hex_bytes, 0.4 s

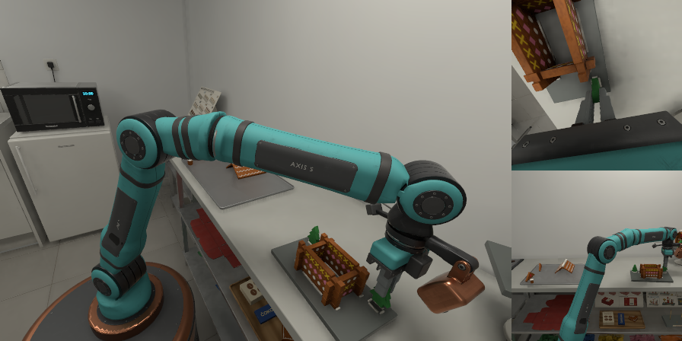R 281 396 321, 0 100 0, 89 0 45, 11. Camera 473, 2 42 91, 100 -5 0

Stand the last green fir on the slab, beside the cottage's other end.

8137FA7FD8008007FFFFF
